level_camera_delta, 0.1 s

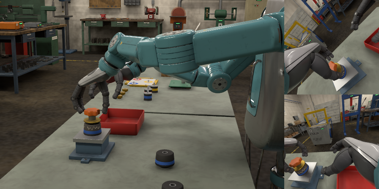R -129 311 1319, -27 61 -75, -94 0 34, 71, tips 15 4 124, 21 90 126, 4 90 125. L -151 324 1179, 0 100 0, 97 0 -23, 58, tips 15 -7 124, 22 -81 125, 4 -81 126. Base. Camera 459, 0 23 97, 100 -1 0

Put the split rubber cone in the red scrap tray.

R500500499t500500500i500500500m500500500 L503502484500500500496t500495500i500500500 B500500500
